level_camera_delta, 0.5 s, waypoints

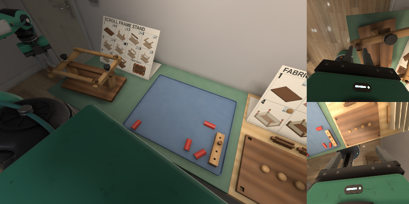R 501 262 63, 0 100 0, 80 0 -60, 110. L -541 447 583, -2 100 -2, 70 2 72, 32. Base. Head 37 53. Camera 650, 0 80 60, 100 0 0

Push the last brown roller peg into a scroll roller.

R500500500500500500500 L590480470500500500499 B500500500 E499500
